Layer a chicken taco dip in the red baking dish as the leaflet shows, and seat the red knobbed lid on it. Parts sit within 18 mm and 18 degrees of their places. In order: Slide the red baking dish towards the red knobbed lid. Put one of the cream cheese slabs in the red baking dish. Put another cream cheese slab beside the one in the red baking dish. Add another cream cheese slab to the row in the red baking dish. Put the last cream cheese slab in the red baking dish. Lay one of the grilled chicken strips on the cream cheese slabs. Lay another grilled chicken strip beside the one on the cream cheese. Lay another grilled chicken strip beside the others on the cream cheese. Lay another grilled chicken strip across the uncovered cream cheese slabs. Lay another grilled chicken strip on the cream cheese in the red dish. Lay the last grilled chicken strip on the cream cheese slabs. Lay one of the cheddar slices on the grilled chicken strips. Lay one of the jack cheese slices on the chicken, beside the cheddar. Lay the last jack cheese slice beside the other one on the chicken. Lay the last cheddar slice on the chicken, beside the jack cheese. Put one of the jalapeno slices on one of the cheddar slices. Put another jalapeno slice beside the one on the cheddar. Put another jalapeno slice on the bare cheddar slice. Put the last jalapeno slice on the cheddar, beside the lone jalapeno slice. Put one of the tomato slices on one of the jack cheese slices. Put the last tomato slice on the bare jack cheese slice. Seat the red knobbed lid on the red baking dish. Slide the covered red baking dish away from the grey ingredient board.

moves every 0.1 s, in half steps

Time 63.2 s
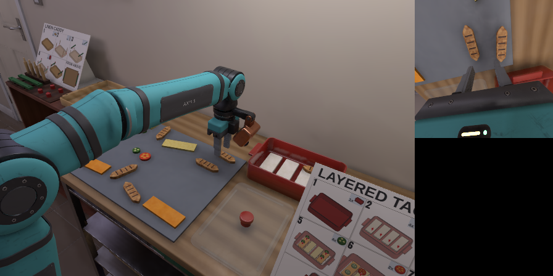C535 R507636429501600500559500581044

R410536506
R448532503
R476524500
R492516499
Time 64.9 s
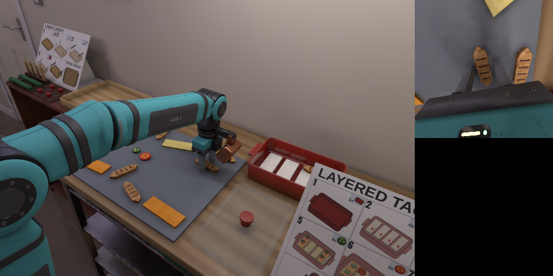C535 R497653430500600500559500581044

hold
hold
R500498497
R500494497
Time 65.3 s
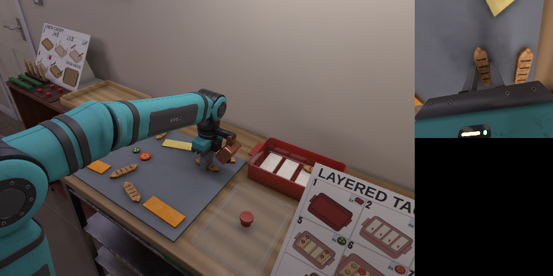C535 R497654430500600500559500581026

R500476497
R502450499
R511414495
R529390492
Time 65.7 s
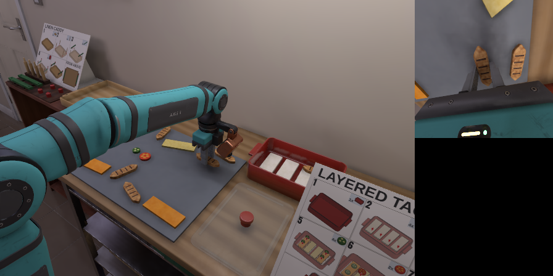C535 R498645429500600500559500581026

R567390483
R607408474
R644438467500498500500
R665462462
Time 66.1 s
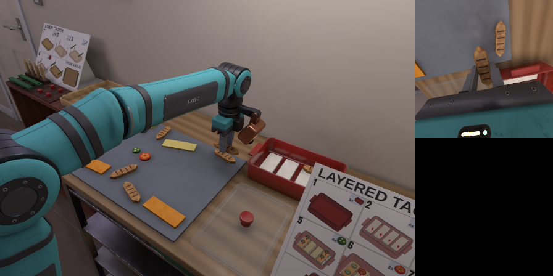C535 R515631426499600500559500581026

R674482458
R676492457499498498500
R678498456
R678500457499496498500
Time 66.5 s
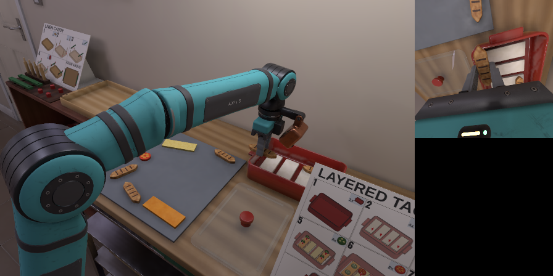C535 R544630420499600500558500582026

R680500456
R677504457
R664510460
R643518465
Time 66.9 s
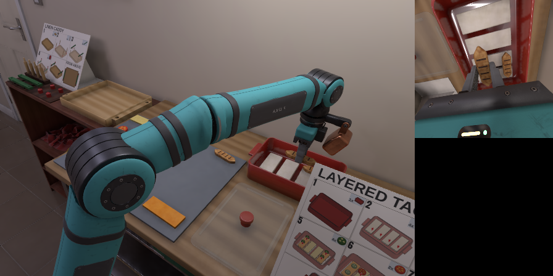C535 R568631414499600500557501582026

R604524475
R565526485
R530522494
R509516496
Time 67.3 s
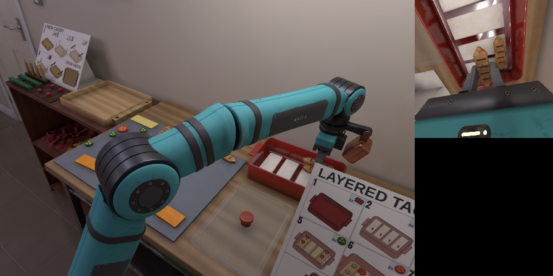C535 R582635411499600500557500582026

hold
hold
hold
hold
R498514501
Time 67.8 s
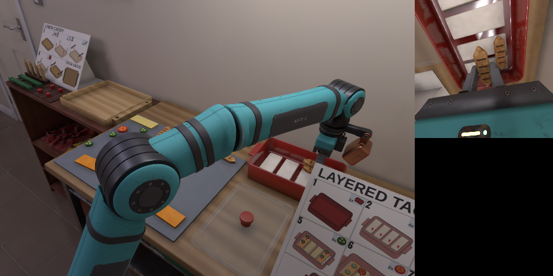C535 R582636410500600500557500582026

R497532502
R497554502
R498566501
R497562499502498499500
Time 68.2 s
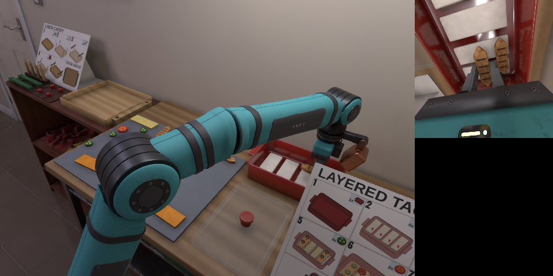C535 R582643411500600500557501582026

R497548499
R497532499
R497518499
R499510498
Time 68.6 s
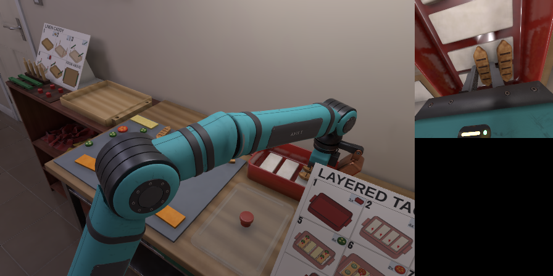C535 R582650411500600500556500583026

hold
hold
hold
R498498501500500500510
R498498501500500500507
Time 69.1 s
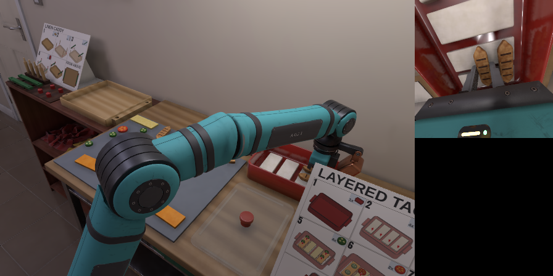C535 R582651411500600500556500583032

hold
hold
R499484498
R499462498
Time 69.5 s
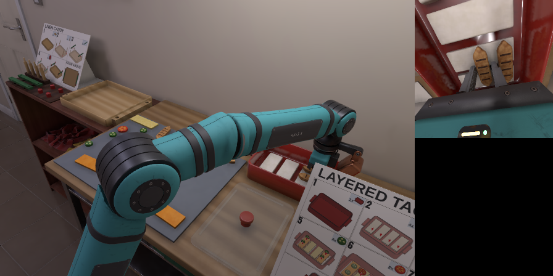C535 R582651411500600500556500583033

R496432498
R492404498
R465398495500502500500
R422410492
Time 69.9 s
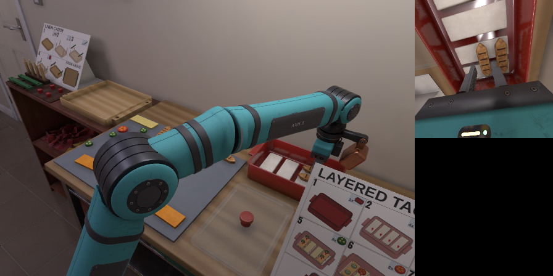C535 R581639411500600500556500583033

R377436486500506500500
R343464483500508500500
R328486483500510500511
R321498480500512500500
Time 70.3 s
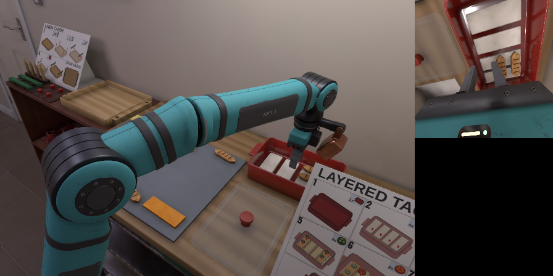C535 R560631409500600500559500581039

R320504481500514500500
R319504480500514500500
R317506479500516503500
R317504480500516503500
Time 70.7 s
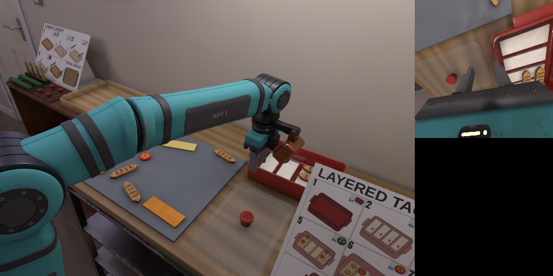C535 R531632406501600500565499576044

R316506479500516503500
R317504480500514500500
R318504480500514500500
R319504479501514501500
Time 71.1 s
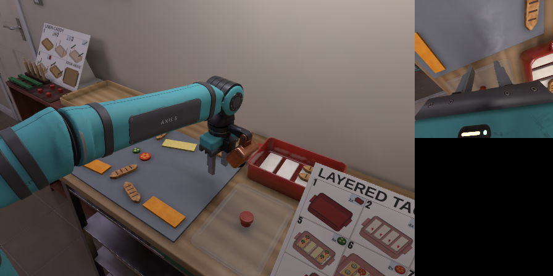C535 R501633403501600500572499570044

R319506480500514503500
R317506479500514503500
R318506479500514503500
R317508480500512503500
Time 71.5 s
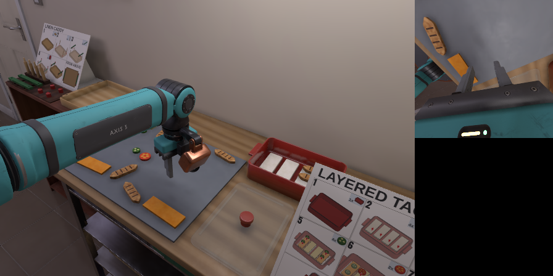C535 R476634400501600500576499564044

R329516481500510503500
R344526483
R379532487502504501500
R419536491
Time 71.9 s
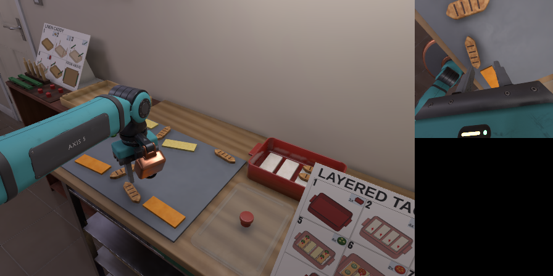C535 R447638397501600500580499560044

R455530494
R480522497
R493512500
hold
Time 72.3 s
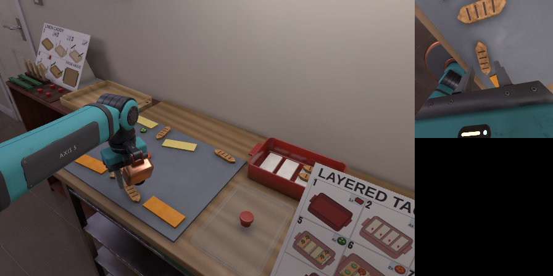C535 R441642396500600500580499560044

R497500500
hold
hold
hold
R498516499
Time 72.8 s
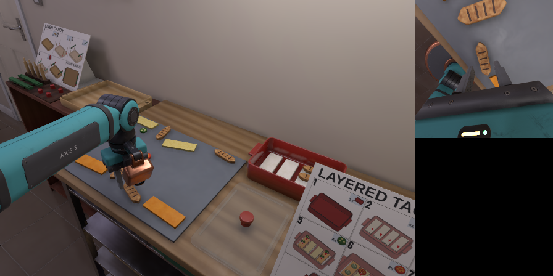C535 R441643397500600500580500560044

R498532499
R498550499
R497554500500502500500
R497546500
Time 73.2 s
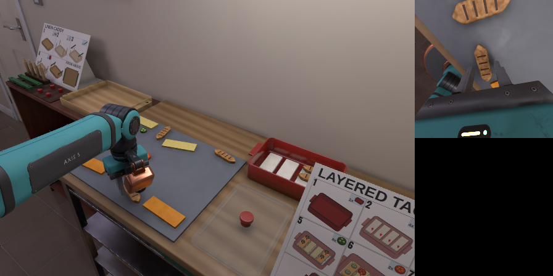C535 R441650397500600500580500559044

R498532499
R498516499
R498506499500500500479
hold
